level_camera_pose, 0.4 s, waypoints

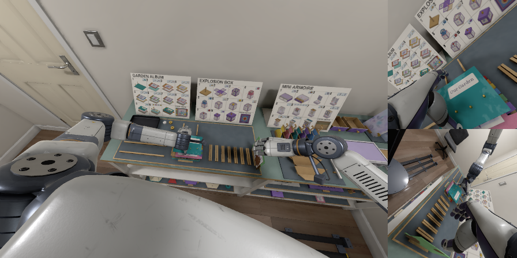R 326 548 252, 6 93 35, -99 2 11, 60, tips 15 9 125, 21 84 125, 4 84 125, -12 85 122, -27 87 109. L -43 694 391, -7 100 1, -9 1 -100, 96, tips 15 32 111, 21 -124 112, 4 -125 113, -13 -125 109, -29 -121 88. Base. Head 21 55. Camera 770, 0 82 58, 100 0 0
R581637313506593535401502511060t500500500i500500500m500500500r500500500l500500500 L489673348493600501491501400096t500500500i500500500m500500500r500500500l500500500 B500500500 E500500

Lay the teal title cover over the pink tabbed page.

R581637313506593535401502511059 L488679347492600500489499401096t500496503i500501501m500501501r500501501l500500501
